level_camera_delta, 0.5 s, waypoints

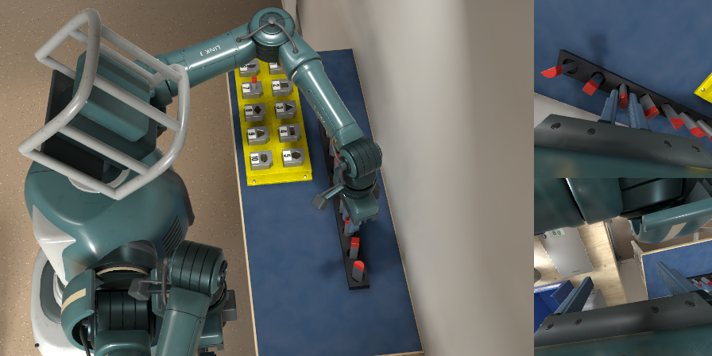R -95 1125 524, 0 100 0, -11 0 99, 110. L 158 1393 900, -1 100 0, -33 0 95, 19. Base. Camera 1429, -1 81 59, 100 1 0

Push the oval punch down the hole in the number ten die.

R500500500 L499484501500500500489 B500500500
